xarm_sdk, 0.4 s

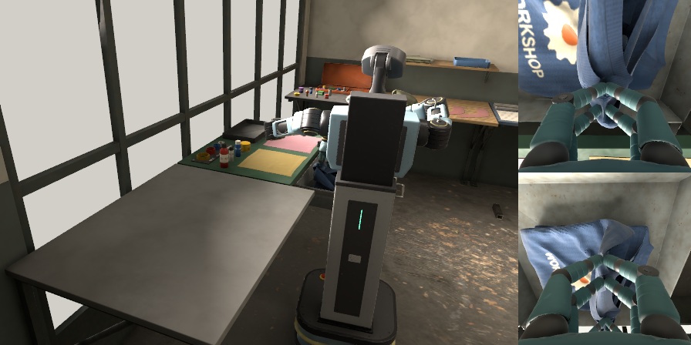R 409 13 756, 0 0 -100, -99 12 0, 0, tips 19 -8 129, 19 6 128, -19 6 128, -19 -8 129. L 433 198 725, 0 0 -100, -99 12 0, 0, tips 19 6 128, 19 -3 127, -19 -10 129, -19 8 129. Base. Camera -1498 42 1512, 88 23 -40, 27 -96 3
right.set_servo_cartesian([409.5, 12.8, 755.8, -179.9, -0.1, -96.9])
right.set_gripper_position(0)
right.move_thumb(18.6, -8.4, 128.9)
right.move_index(18.6, 6.0, 128.0)
right.move_middle(-18.6, 6.4, 128.3)
right.move_ring(-18.6, -7.7, 128.6)
left.set_servo_cartesian([432.7, 198.2, 724.8, 179.8, 0.1, -96.9])
left.set_gripper_position(0)
left.move_thumb(18.6, 6.1, 128.1)
left.move_index(18.6, -3.3, 127.2)
left.move_middle(-18.6, -10.0, 129.0)
left.move_ring(-18.6, 7.5, 129.0)
base.move(0.0, 0.0, 0.0)

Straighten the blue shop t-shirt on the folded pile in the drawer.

right.set_servo_cartesian([392.8, 14.6, 749.2, -179.9, -0.1, -96.9])
right.move_thumb(18.6, 15.2, 114.1)
right.move_index(18.6, -26.6, 103.1)
right.move_middle(-18.6, -27.0, 102.4)
right.move_ring(-18.6, 25.9, 102.7)
left.set_servo_cartesian([408.0, 201.8, 721.2, 180.1, -0.2, -99.8])
left.move_thumb(18.6, -15.6, 114.3)
left.move_index(18.6, 26.8, 103.3)
left.move_middle(-18.6, 26.5, 102.1)
left.move_ring(-18.6, -27.6, 101.9)
base.move(0.0, -0.2, 0.0)
